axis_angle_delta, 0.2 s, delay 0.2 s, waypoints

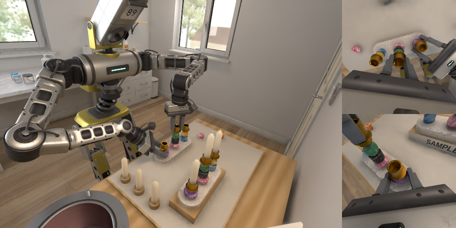R 409 -5 869, 52 60 -61, 76 -65 0, 45. L 411 73 959, 0 0 -100, -48 -88 0, 28. Base. Camera 782 -468 1372, -53 70 -47, 77 63 7

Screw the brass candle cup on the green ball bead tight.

right position: 0.0 0.0 0.0; rotation: -0.53 0.84 -0.11 0.7; gripper: 3.5
left position: 0.1 0.1 0.0; rotation: 0.00 0.00 -1.00 52.3; gripper: 0.0
